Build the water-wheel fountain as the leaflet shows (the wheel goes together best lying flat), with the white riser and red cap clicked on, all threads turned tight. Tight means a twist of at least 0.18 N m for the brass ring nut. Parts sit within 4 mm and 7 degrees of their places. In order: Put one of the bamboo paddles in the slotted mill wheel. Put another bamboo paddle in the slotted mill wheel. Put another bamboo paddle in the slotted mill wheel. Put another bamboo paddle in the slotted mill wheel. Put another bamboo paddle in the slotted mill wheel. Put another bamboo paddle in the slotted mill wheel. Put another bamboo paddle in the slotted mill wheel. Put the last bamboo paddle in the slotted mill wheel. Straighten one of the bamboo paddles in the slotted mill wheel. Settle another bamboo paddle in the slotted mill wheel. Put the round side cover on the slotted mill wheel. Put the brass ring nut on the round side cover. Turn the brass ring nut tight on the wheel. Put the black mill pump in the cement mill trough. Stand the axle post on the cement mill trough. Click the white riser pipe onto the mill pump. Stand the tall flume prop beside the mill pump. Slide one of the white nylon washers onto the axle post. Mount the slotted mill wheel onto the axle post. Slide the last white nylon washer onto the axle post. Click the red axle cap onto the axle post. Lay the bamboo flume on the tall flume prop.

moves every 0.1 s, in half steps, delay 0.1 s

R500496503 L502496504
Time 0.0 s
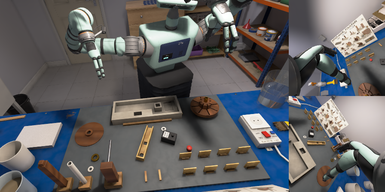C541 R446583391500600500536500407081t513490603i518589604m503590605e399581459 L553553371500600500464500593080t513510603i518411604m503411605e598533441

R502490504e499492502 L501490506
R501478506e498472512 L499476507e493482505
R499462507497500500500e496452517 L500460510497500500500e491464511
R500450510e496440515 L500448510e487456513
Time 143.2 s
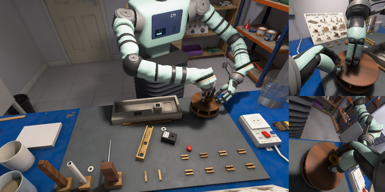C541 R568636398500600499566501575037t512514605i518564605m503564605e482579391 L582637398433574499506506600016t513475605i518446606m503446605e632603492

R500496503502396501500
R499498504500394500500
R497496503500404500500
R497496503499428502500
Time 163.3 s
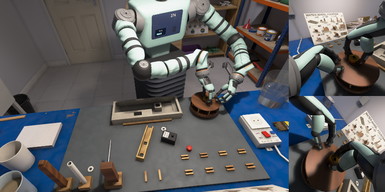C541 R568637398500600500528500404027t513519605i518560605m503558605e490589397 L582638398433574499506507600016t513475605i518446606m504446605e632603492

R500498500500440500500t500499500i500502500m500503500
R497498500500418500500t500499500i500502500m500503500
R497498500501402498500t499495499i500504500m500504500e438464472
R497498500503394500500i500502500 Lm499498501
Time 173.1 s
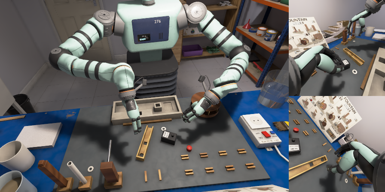C541 R481621347501600501521500402043t513511604i517567605m504566605e409570398 L532628363437574523540505592016t513475605i518446606m503446605e613597436

R507496504
hold
hold
hold
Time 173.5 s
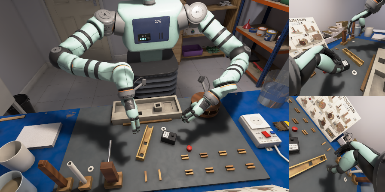C541 R482620347500600500521500402043t513511604i517567605m504566605e407570399 L532628363437574523540506591016t513475605i518446606m503446605e612597434

hold
hold
hold
hold
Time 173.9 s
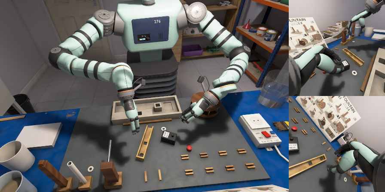C541 R481621347500600500521500402043t513511604i517567605m504566605e407570399 L532628363437574523540506591016t513475605i518446606m503446605e612597434

L487502497496500492500t500505500i500495500m500495500
L470508489494498479500t500511500i500490500m500489500
L448518481491496464500t500515500i500485500m500485501
L431528474487496450500t500515499i500486499m500486500
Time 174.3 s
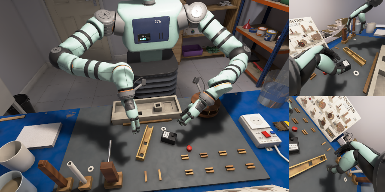C541 R482620347500600500521500402043t513511604i517567605m504566605e407570399 L528630361445581520540504592030t513482605i518439606m503439605e610597431

L429534473484496448500t500510500i500491500
L437538476486496454500t500505500
L463536488490496474500i500498500
L488530498495498491500
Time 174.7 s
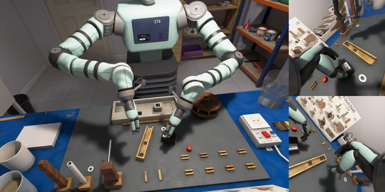C541 R481621347500600500521500402043t513511604i517567605m504566605e407570399 L515639355475596511538499592053t513494605i518428606m503428605e595595417

L500518503
hold
L500500503
hold
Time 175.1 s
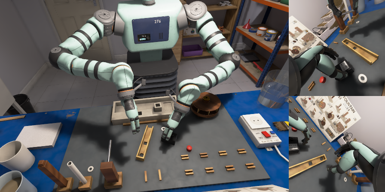C541 R482620347500600500521500402043t513511604i517567605m504566605e407570399 L514643355477597509538500593054t513494605i518427605m503428605e592598417

hold
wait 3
L502496501
L503496503
hold
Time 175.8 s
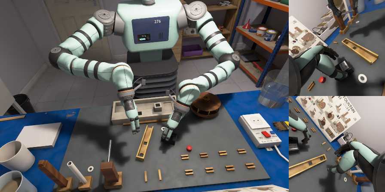C541 R481621347500600500521500402043t513511604i517567605m504566605e407570399 L514643355477597509538500593054t513494605i518427605m503428605e592598417

L502498501
hold
hold
L499512502
L499526502498500499500
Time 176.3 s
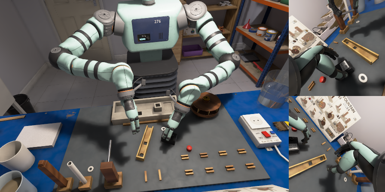C541 R481621347500600500521500402043t513511604i517567605m504566605e407570399 L515643355477597509538500593054t513494605i518427605m503428605e593598417

L500530500
L500526500
L500516503
hold
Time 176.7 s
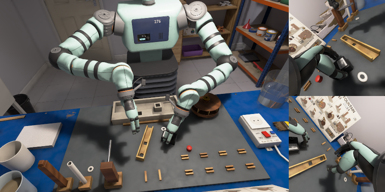C541 R481621347500600500521500402043t513511604i517567605m504566605e407570399 L515650354478597509538500593054t513494605i518427605m503428605e591601419

hold
hold
Lt502488500i500513500m500512500
Lt502480501i501508502m500508503
Lt502479500i501511500m500511500
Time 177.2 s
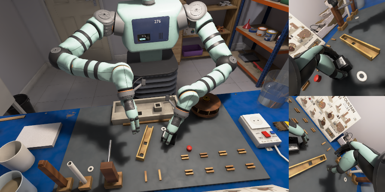C541 R481621347500600500521500402043t513511604i517567605m504566605e407570399 L515651354478597509538500593049t513492605i518430606m503430605e591601419

Lt502478498i501513499m500513498
Lt501473495i500515498m500515496
Lt500473495i500515498
Lt498473495
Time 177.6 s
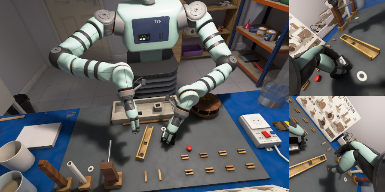C541 R481621347500600500521500402043t513511604i517567605m504566605e407570399 L515650354478597509538500593036t514485607i520436607m503436607e591601419

Lt497472495
Lt497472494
hold
hold
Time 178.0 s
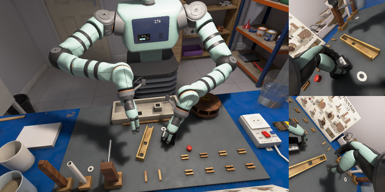C541 R481621347500600500521500402043t513511604i517567605m504566605e407570399 L514650354478597509538500593036t513485607i520436607m502436607e591601419

L502484504500502500500
L501462511500508500500
L504436537500530500500
L508420566500552500500
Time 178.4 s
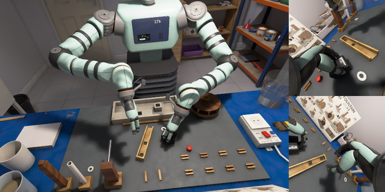C541 R481621347500600500521500402043t513511604i517567605m504566605e407570399 L515647355478597510540500592036t510485607i520437607m503435607e592599418

L512428593500564500500
L514446612502570501500
L513470622502572501500e543480523
L513488625503570500500e534496528
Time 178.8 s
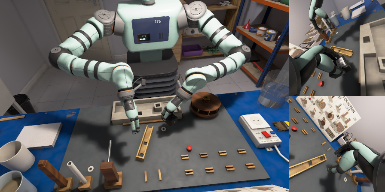C541 R481621347500600500521500402043t513511604i517567605m504566605e407570399 L517633374485597517576500565036t509485607i520437607m503435607e604589420

L515502626503570500500e525502526
L513514620503566500500
L510528586503548500500
L505536548503526500500
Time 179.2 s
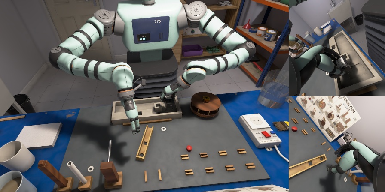C541 R482621347500600500521500402043t513511604i517567605m504566605e407570399 L521634401495597523598500520036t509485607i520437607m503435607e611589426

L502534523503512500500
L501528508
L499516504
L499506502
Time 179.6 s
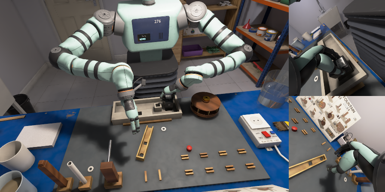C541 R482621347500600500521500402043t513511604i517567605m504566605e407570399 L521642407498597524600500508036t509485607i520437607m503435607e610594429

L499502502
hold
hold
hold
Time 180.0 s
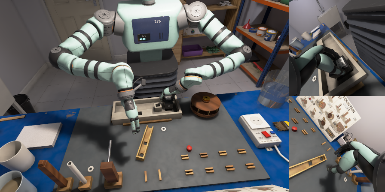C541 R482621347500600500521500402043t513511604i517567605m504566605e407570399 L521643407498597524600500508036t509485607i520437607m503435607e610594429

hold
L499502502498494499500
L499506502498488496500
L497508503499488494500
L497510503499490494500
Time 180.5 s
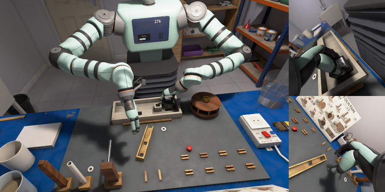C541 R482621347500600500521500402043t513511604i517567605m504566605e407570399 L521645407499597524599498513036t509485607i520437607m503435607e610595429

L499510502
L500508503
hold
L499500502
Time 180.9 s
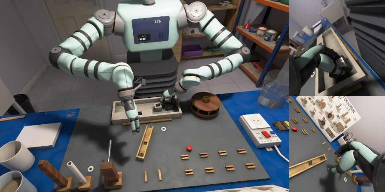C541 R482621347500600500521500402043t513511604i517567605m504566605e407570399 L521647408500597524599496517036t509485607i520437607m503435607e610596430

L499498502
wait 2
L499502502
L499506502
hold
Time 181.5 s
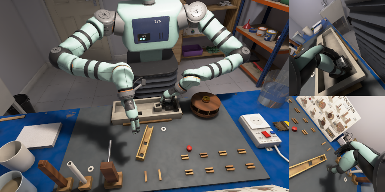C541 R482621347500600500521500402043t513511604i517567605m504566605e407570399 L521648407500597523599496517036t509485607i520437607m503436607e610596430

hold
hold
Lt501486498i500507499m500507498
Lt500499500i499500500m499500500
L499500502t500501500i500499500m500499500
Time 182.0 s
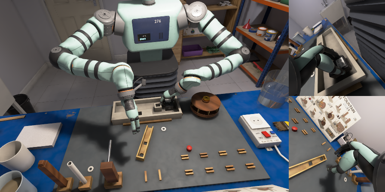C541 R482621347500600500521500402043t513511604i517567605m504566605e407570399 L521648407499597523599497517036t509485607i520437607m503436607e610597431

L499498502t500501500i500498500m500498500
Lm500497500
L497496503
L497486503
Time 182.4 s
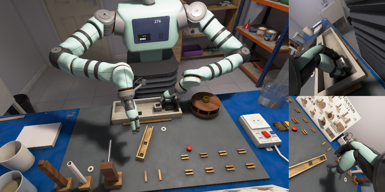C541 R482621347500600500521500402043t513511604i517567605m504566605e407570399 L521648407499597523599497517040t509488607i520435607m503435607e610597430

L497474503
L499458502m500498500
L499448502t501503500i500499499m500498499
L499456502t502510499i499496498m500495498
